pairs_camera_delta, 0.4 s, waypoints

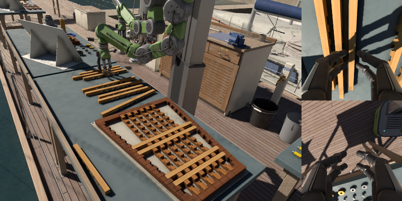R -247 -512 1841, -7 85 52, 28 52 -81, 23, tips 18 -19 146, 18 19 146, -18 19 146, -18 -19 146. L -303 -197 1410, -7 85 53, 59 46 -67, 22, tips 19 19 146, 18 -19 147, -18 -19 146, -18 19 147. Base. Camera 633, 7 -85 -52

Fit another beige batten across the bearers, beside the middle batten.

R: position x=+0 y=+0 z=+0 rotation rx=+0.0 ry=+0.1 rz=-0.1 grip=-1 thumb thumb_x=+0 thumb_y=+0 thumb_z=+1 index index_x=+0 index_y=+0 index_z=+0 middle middle_x=+0 middle_y=+0 middle_z=+0 ring ring_x=+0 ring_y=+1 ring_z=+0 | L: position x=-9 y=+15 z=+2 rotation rx=-0.1 ry=-0.2 rz=+0.3 grip=-1 thumb thumb_x=+0 thumb_y=-1 thumb_z=+0 index index_x=+0 index_y=+0 index_z=+0 middle middle_x=+0 middle_y=+0 middle_z=+0 ring ring_x=+0 ring_y=+0 ring_z=+0 | base forward=+0 left=+0 turn_left=+0.0
